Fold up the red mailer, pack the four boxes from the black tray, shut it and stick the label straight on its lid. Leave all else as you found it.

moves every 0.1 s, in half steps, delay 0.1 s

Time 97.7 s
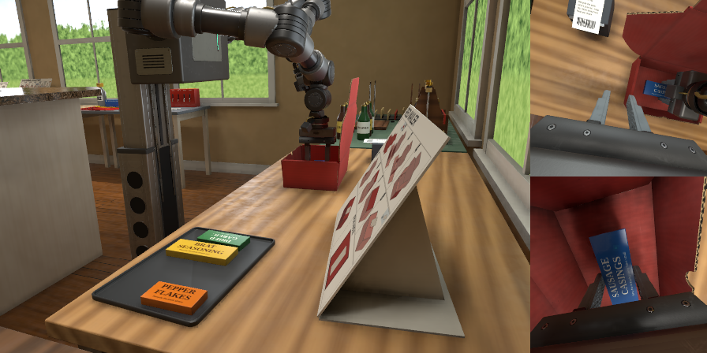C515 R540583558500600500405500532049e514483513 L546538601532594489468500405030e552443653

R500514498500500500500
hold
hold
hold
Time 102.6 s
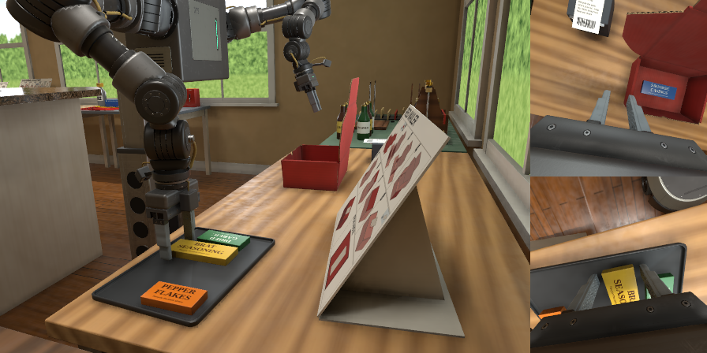C515 R455586428500600500537500593072e412472426 L546538601532594489468500405030e552443653

hold
hold
hold
hold
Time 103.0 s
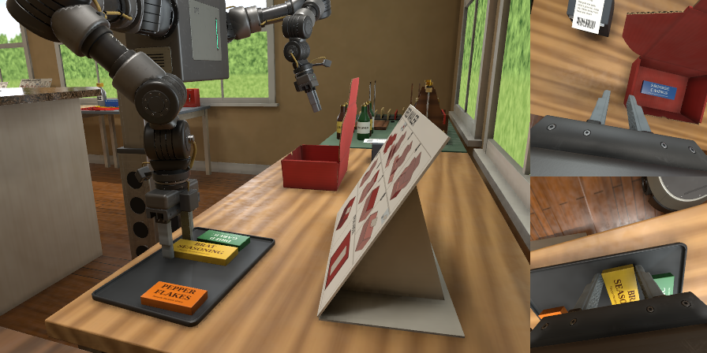C515 R455586428500600500537500593051e412472426 L546538601532594489468500405030e552443653

hold
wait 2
R500480500
R503460506
R516442524
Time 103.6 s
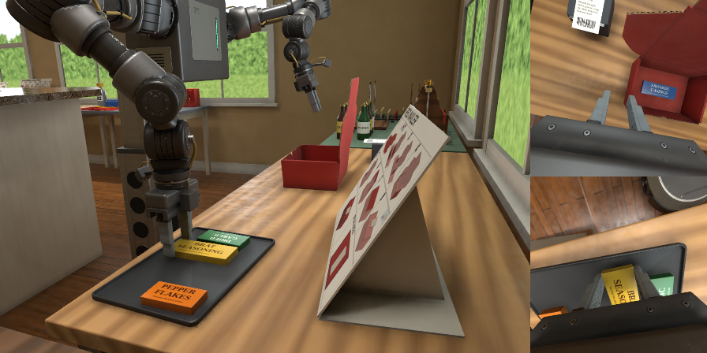C515 R455584428500600500537500593051e410470426 L546538601532594489468500405030e552443653

R533440551500496500500
R557446581500478500500
R575458605500460500500
R586464619500446500500e615498498
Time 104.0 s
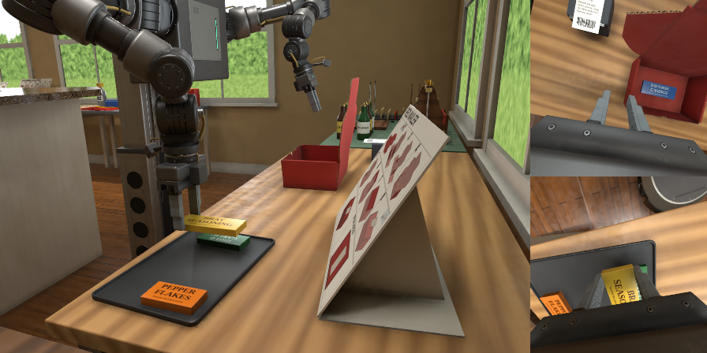C515 R462573440501600500529500596051e416469425 L546538601533594489468500405030e552443653

R586466621500442500500
R584466621500440502500
R583468624500442502500
R585468623500440500500e660490545
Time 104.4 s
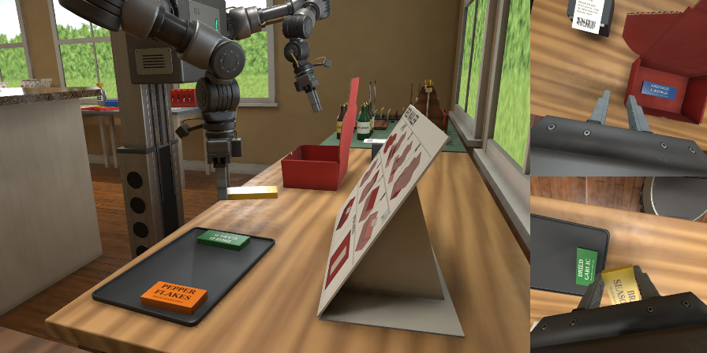C515 R479567463500600500490500599051e444469428 L546538601532594489468500405030e552443653

R585470623500440500500e656488556
R587470623500442500500e653484571
R584474621500442500500e642486583
R585476623502440500500e635482596
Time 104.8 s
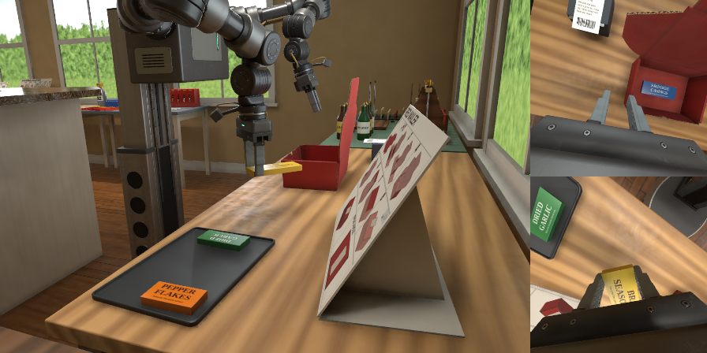C515 R496561488500600500452500588051e475466441 L546539601532594489468500405030e552443653

R585480625502440500500e627466610
R587482623502442498500e611464614
R587484623500442498500e600476619
R585488623500442500500e584490621
